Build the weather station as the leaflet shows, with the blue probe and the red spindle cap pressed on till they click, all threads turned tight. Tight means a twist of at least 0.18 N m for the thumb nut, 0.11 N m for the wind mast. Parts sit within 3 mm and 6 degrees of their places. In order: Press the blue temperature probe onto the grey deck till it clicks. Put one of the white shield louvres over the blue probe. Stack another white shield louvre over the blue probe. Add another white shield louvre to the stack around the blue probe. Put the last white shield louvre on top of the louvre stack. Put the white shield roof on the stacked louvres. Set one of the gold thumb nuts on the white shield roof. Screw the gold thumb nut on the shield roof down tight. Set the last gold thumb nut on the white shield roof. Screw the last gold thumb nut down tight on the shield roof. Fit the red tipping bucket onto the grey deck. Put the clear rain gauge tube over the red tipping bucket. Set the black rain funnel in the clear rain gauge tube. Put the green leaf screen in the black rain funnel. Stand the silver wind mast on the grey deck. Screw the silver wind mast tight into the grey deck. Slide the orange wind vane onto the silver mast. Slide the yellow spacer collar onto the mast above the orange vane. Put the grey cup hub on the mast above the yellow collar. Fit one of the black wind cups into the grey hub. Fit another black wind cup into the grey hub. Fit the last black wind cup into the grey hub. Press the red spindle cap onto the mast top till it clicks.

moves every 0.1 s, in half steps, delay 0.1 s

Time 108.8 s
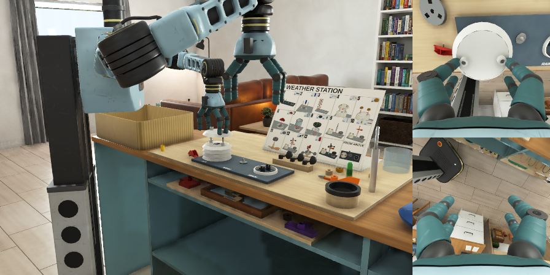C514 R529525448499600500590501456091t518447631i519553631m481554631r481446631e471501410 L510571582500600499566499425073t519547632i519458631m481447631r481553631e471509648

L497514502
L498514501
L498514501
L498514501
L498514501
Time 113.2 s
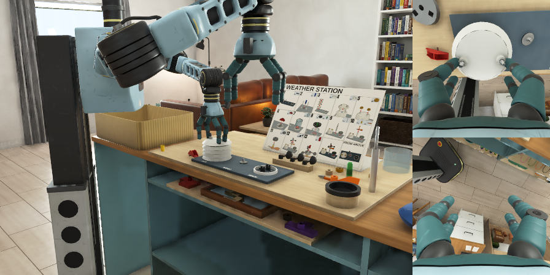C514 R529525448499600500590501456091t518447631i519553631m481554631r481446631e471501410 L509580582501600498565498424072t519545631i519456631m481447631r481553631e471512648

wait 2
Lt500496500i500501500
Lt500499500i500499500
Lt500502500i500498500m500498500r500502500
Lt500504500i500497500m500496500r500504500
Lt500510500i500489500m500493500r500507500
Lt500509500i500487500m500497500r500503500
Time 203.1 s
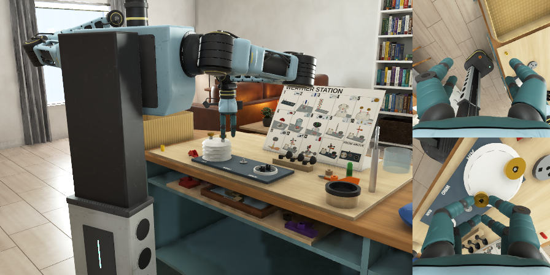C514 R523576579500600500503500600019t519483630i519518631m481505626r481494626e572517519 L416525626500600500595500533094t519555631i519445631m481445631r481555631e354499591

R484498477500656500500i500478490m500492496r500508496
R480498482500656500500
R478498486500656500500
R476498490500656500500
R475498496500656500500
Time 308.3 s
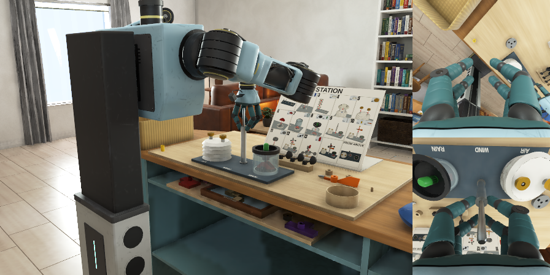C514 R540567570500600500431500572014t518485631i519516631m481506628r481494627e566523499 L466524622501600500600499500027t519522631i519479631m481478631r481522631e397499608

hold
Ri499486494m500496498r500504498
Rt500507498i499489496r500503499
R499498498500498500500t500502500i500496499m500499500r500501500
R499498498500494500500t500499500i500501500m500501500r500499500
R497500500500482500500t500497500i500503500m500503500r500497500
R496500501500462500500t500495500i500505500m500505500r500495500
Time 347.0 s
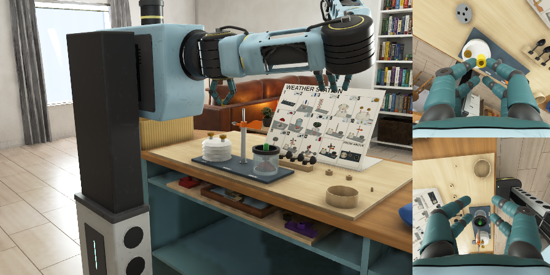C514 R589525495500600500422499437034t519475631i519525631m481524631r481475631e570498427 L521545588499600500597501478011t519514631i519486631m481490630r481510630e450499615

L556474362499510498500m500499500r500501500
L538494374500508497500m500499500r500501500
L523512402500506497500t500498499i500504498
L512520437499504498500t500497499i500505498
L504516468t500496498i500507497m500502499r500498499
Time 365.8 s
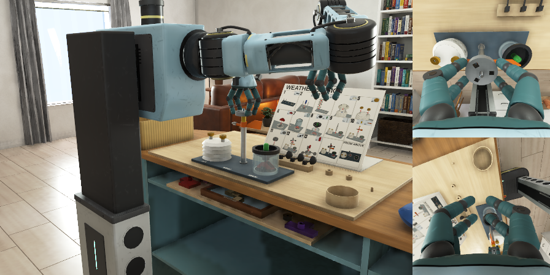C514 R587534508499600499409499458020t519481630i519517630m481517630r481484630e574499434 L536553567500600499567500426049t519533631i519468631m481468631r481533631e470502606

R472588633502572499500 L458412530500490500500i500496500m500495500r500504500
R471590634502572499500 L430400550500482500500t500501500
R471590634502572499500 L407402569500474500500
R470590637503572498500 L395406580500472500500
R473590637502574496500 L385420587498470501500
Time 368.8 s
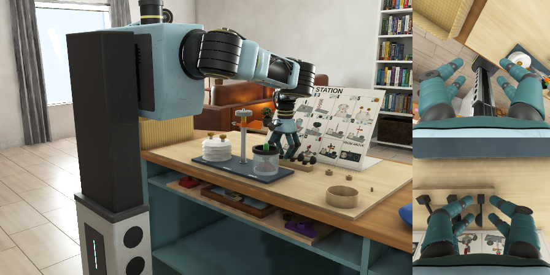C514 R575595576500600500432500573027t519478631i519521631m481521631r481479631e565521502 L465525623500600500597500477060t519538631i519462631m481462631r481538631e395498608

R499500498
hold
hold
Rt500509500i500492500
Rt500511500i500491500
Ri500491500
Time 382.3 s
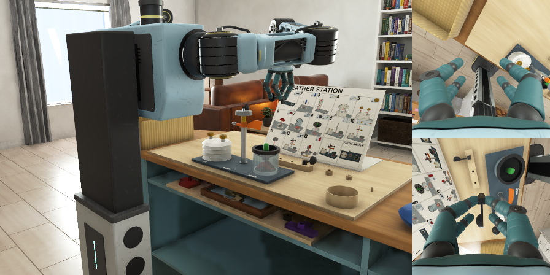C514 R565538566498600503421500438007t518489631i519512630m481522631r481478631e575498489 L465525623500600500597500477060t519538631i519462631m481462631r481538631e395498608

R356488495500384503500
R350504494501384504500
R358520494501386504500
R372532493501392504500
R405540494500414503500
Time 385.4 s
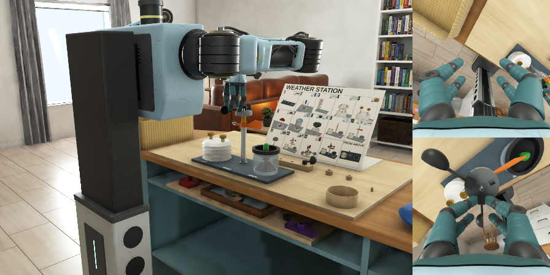C514 R527549566493600499521501402007t518489631i519512630m481522631r481478631e569504500 L465525623500600500597500477060t519538631i519462631m481462631r481538631e396498608

hold
hold
R501500494
hold
hold
R500500497
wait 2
Rt501500500i500499501
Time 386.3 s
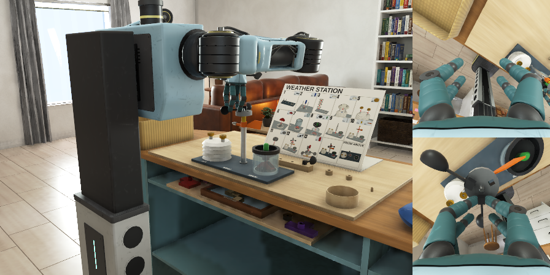C514 R528549566493600499520501402007t518489631i519512630m481522631r481478631e569504500 L465525623500600500597500477060t519538631i519462631m481462631r481538631e396498608

Rt501500500i500499500
Rt500499500i500501500m500501500r500499500
Rt499497500i500503499m500504500r500496500
Rt499495500i500505500m500506500r500494500
Rt500489500i500509500m500504500r500496500
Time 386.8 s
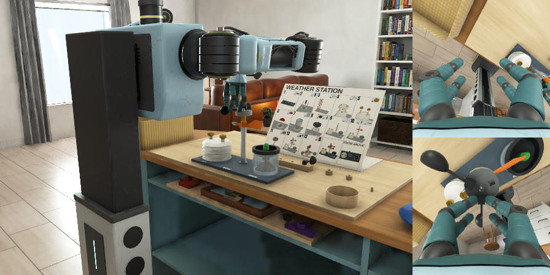C514 R528549566493600499521501402011t519487631i519514631m481523631r481477631e569504500 L465525623500600500597500477060t519538631i519462631m481462631r481538631e396498608

Rt500489499i500510500m500499500r500501500
Rt500491499i500509500m500496500r500504500
Rt500497500i500507500
Rt500501500i500501500
Rt500503500i500498500
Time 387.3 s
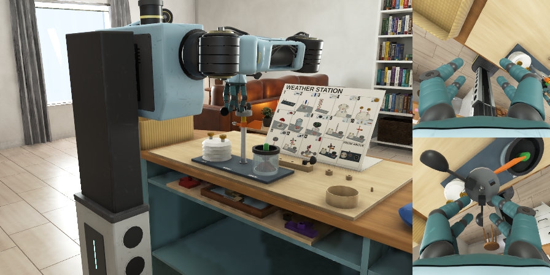C514 R528549566493600499521501402035t518475631i519526631m481523631r481477631e569504500 L465525623500600500597500477060t519538631i519462631m481462631r481538631e396498608

hold
hold
Ri500498500
hold
Ri500497500
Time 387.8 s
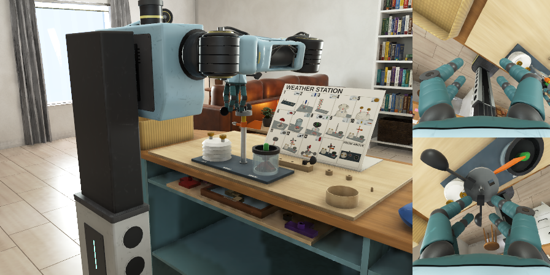C514 R528549566493600499520501402031t518477631i519524631m481522631r481478631e569504500 L465525623500600500597500477060t519538631i519462631m481462631r481538631e396498608

R500494497
R500468497500504500500i500497500
R505442497499512498500
R525438494499542498500
R553452489500574497500i500500501
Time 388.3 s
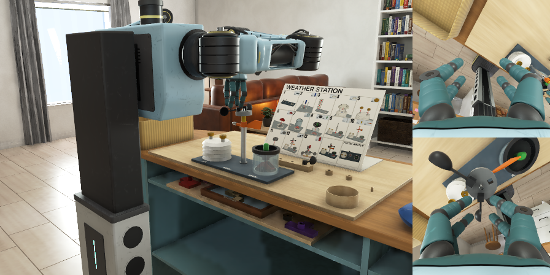C514 R528544566494600499517500401028t518477631i519522631m481522631r481478631e569503500 L465525623500600500597500477060t519538631i519462631m481462631r481538631e396498608

R593472482500596497500i500501500
R626486476500604497500
R643494473499610498500
R649498474498614497500
R643508476496618498500
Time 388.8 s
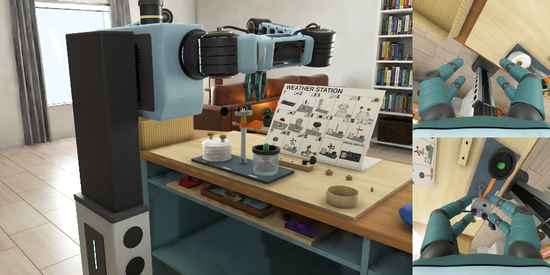C514 R548539563495600503454500411029t518477631i519522631m481522631r481478631e574499491 L465525623500600500597500477060t519538631i519462631m481462631r481538631e396498608

R636520476496620498500
R622542479496622498500e512508462
R610566478498622497500
R593590482498622497500
R582610483496622498500
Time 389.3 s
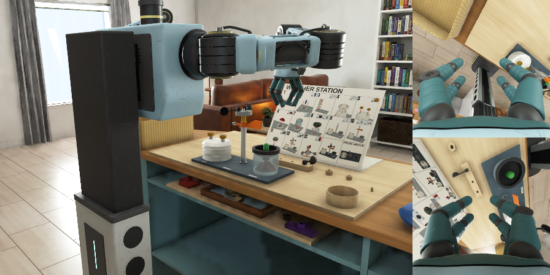C514 R573546560498600503404499473029t518477631i519523631m481522631r481478631e577500483 L465525623500600500597500477060t519538631i519462631m481462631r481538631e395498608

R572626488496618498500
R568634488497614500500
R561636488497610500500
R553630489499604498500
R537610490499580498500
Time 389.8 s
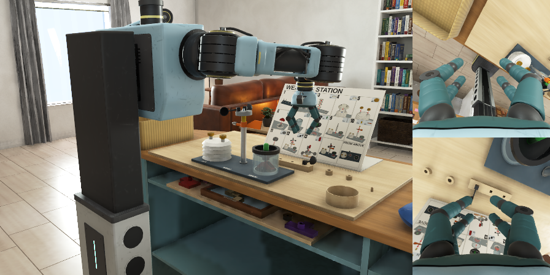C514 R588571558499600500413499549029t518477631i519523631m481522631r481478631e577510481 L465525623500600500597500477060t519538631i519462631m481462631r481538631e395498608

R524584493500552497500
R511552495502526499500
hold
hold
hold
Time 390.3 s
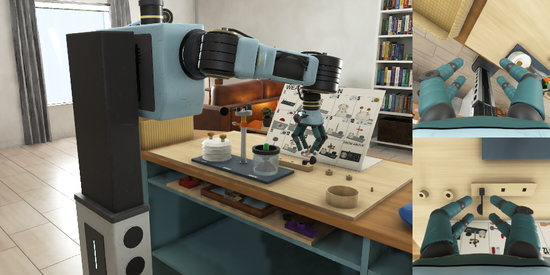C514 R592584557500600500432500573029t518477631i519523631m481522631r481478631e576516483 L465525623500600500597500477060t519538631i519462631m481462631r481538631e395498608

R499500498500500500500
hold
hold
R499522498i500499500m500499500r500501500
R499544498t500503499i500494498m500493498r500506498
R499560498t500499500i500499500m500499500r500501500
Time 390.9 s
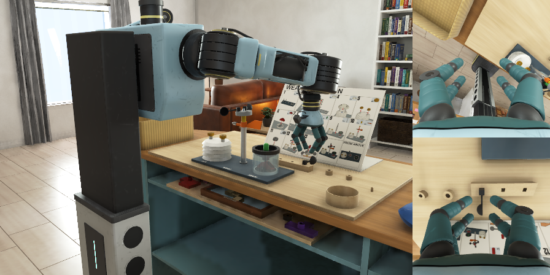C514 R592585557500600500432500573029t518477631i519522631m481522631r481478631e576517483 L465525623500600500597500477060t519538631i519462631m481462631r481538631e395498608

R499556498t500503499i500494498m500494498r500506498
R499540498t500500501i500502501m500503501r500498501
hold
hold
hold
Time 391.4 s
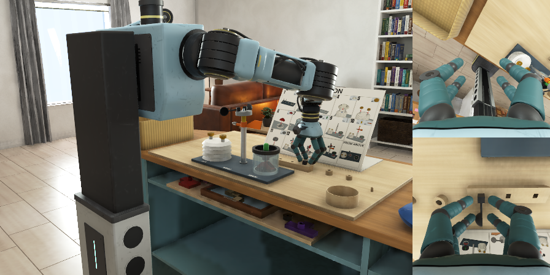C514 R592594557500600500432500573025t518479631i519520631m481520631r481480630e574521485 L465525623500600500597500477060t519538631i519462631m481462631r481538631e395498608

hold
Rt500508500i500492500
Rt500510500i500490500
hold
hold
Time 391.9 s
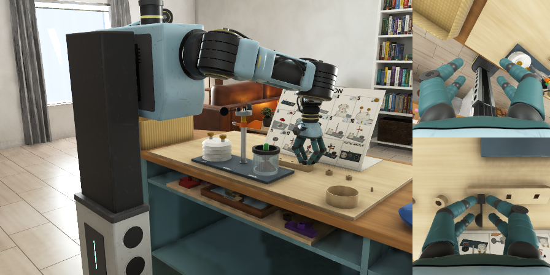C514 R592595557500600500432500573012t518486631i519514631m481522631r481479631e574521485 L465525623500600500597500477060t519538631i519462631m481462631r481538631e395498608

Rt501503500i500497500
Rt501504499i500495499
Rt501505499i500493498
Rt501506498i500491497
Rt500507498i500490497
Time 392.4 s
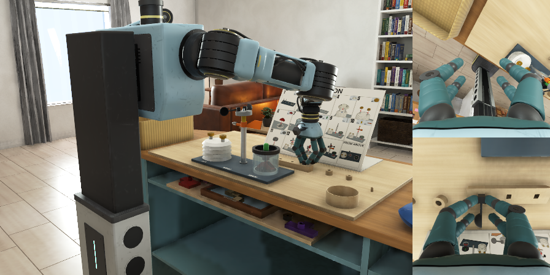C514 R592595557500600500432500573008t519488632i519513632m481522631r481479631e574521485 L465525623500600500597500477060t519538631i519462631m481462631r481538631e395498608

Rt499507497i500488496
hold
hold
R499468498
R498436497500496500500
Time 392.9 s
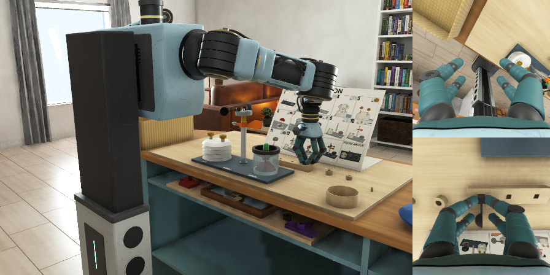C514 R592595557500600500432500573007t518489631i519512632m481522631r481479631e574521485 L465525623500600500597500477060t519538631i519462631m481462631r481538631e395498608

R493416497502466499500
R486416498502432499500
R482422498500402500500
R477428499500388500500
R477432499500380500500
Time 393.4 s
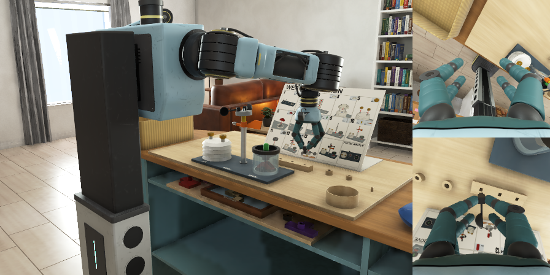C514 R590580558501600501411500545007t518489631i519512632m481522631r481479631e576515482 L465525622500600500597500477060t519538631i519462631m481462631r481538631e395498608

R477434499501378502500
R474434499501376502500
R474434499501376502500
R476434497501376502500
R474434499501378502500
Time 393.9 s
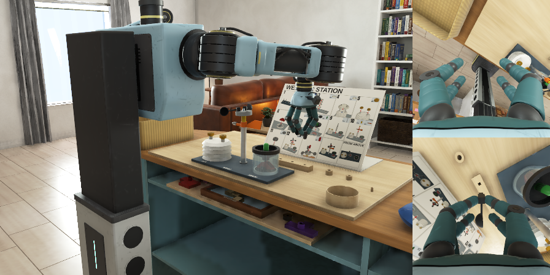C514 R585567558499600501406500465007t518489631i519512632m481522631r481479631e578510481 L465525623500600500597500477060t519538631i519462631m481462631r481538631e395498608

R474434499501378502500e501466502
R473436500501376502500
R471440501501376502500
R468444501501376502500
R463450500500376503500
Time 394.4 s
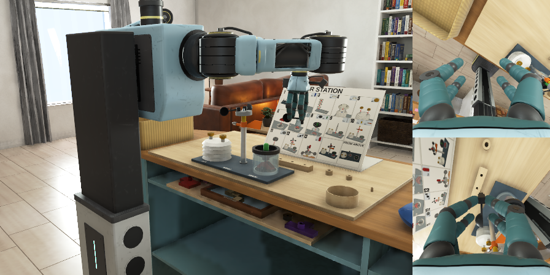C514 R580555558498600501464500407007t518489631i519512632m481522631r481479631e578504481 L465525623500600500597500477060t519538631i519462631m481462631r481538631e396499608

R460454499498376501500
R456460500498376501500
R451464501498376501500
R447470501500378503500
R442474502500378503500
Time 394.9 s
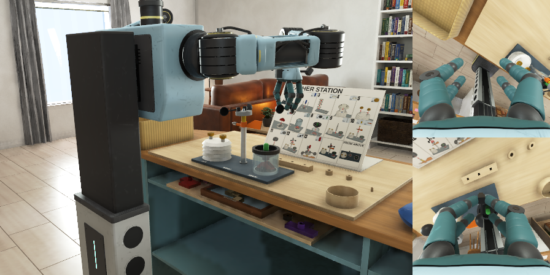C514 R572546559498600498545499411007t518489631i519512632m481522631r481479631e577500483 L465525623500600500597500477060t519538631i519462631m481462631r481538631e396499608

R438480503500378503500
R435482502498376501500
R432486502498376501500
R431488500498376501500
R430490501498378501500
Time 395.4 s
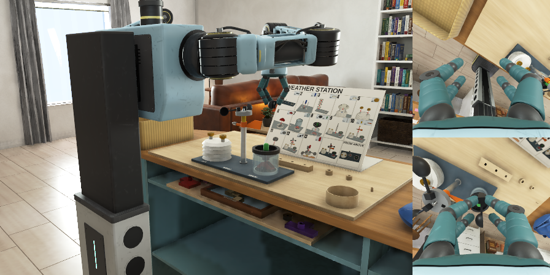C514 R560543559500600495596499473007t518489631i519512632m481522631r481479631e576499487 L465525623500600500597500477060t519538631i519462631m481462631r481538631e396499608

R427490501498378501500
R430492501498380501500
R436498499500388500500
R450506499500410500500
R466514497500436500500
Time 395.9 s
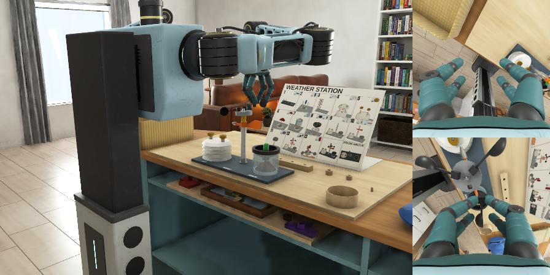C514 R547541560504600495589499545007t518489631i519512632m481522631r481479631e573499492 L465525623500600500597500477060t519538631i519462631m481462631r481538631e396499608

R483512497500464500500
R493508497
hold
hold
hold
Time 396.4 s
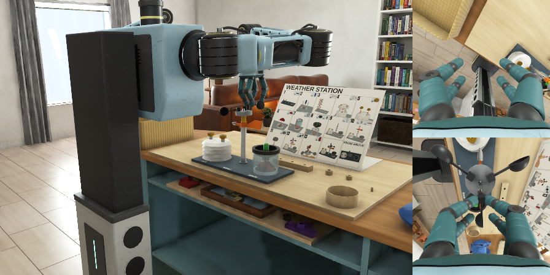C514 R543543560505600497573499568007t518489631i519512632m481522631r481479631e573499493 L465525623500600500597500477060t519538631i519462631m481462631r481538631e396499608

R498500497
R495502496503508498500
R491504494507514495500
R491506494508516494500
R494508495
R498508494
R499508496
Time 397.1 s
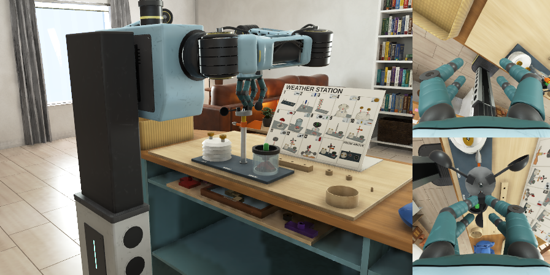C514 R542544560507600499577495563007t518489631i519512632m481522631r481479631e573500493 L465525623500600500597500477060t519538631i519462631m481462631r481538631e396499608

R500506497500500500500
R500504497
R500506497500498500500
R500508497500496500500
R502510499500492500500
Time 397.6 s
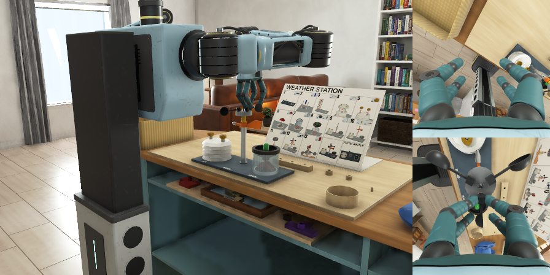C514 R542546560507600500578494563007t518489631i519512632m481522631r481479631e573500493 L465525623500600500597500477060t519538631i519462631m481462631r481538631e396499608

R502510499500492500500
R503512498500490500500
R503512498500490500500
hold
hold
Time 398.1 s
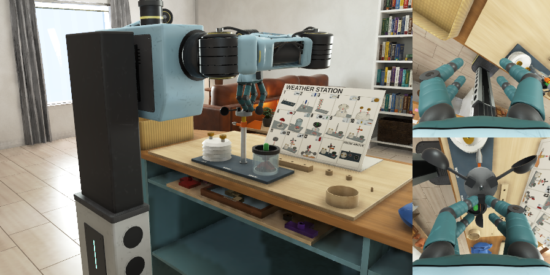C514 R542548560507600500574495567007t518489631i519512632m481522631r481479631e573501493 L465525623500600500597500477060t519538631i519462631m481462631r481538631e396499608

hold
hold
Rt501500500i500499499
Rt501500500
Rt500499500i500501500m500501500r500499500
Rt499498500i500502500m500503500r500497500
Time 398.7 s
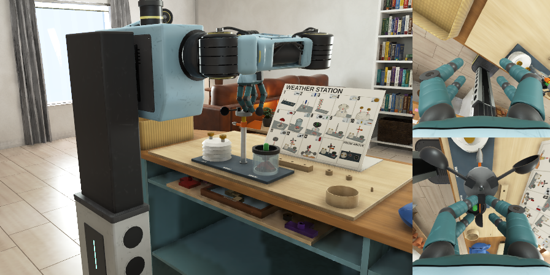C514 R543549560507600500573495568009t519488631i519513632m481522631r481479631e573502493 L465525623500600500597500477060t519538631i519462631m481462631r481538631e396499608

Rt499496500i500504500m500506500r500494500
Rt500489499i500511499
Rt500491500i500509499m500501500r500499500
Ri500505499m500496500r500503500
hold
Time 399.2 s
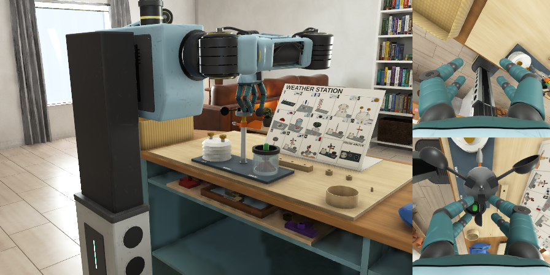C514 R543549560507600500573495568027t518479631i519522632m481527631r481474631e573502493 L465525623500600500597500477060t519538631i519462631m481462631r481538631e396499608

hold
hold
R502470489500502500500e503482493 L493500532497488500500t500495500i500505500m500505500r500495500
R507444475500506500500e506468484 L487500571494474502500t500488500i500512500m500512500r500488500
R517424441500518500500e518460450 L482500616490458503500t500488500i500512500m500512500r500488500
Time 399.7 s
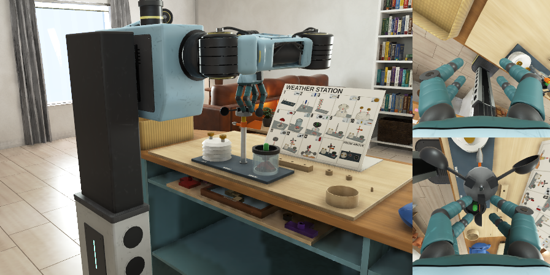C514 R543548560507600500573495568029t518477631i519523631m481522631r481477631e573501492 L465525623500600500597499478058t519537631i519463631m481462631r481537631e396499608

R527426407501528502500e525450415 L478500641487448502500t500489500i500511500m500512500r500488500
R539438379500536503500e530460385 L469504655486442500500t500493499i500512498m500512498r500488498
R547454360501540504500e527474363 L456512655487436499500t500497500i500504500m500504500r500497500
R553472351498540504500e519492351 L428526640487434499500t500491497i500513496m500513496r500487496
R556486349498540504500 L401540620486432498500t500482493i500525489m500526489r500475489
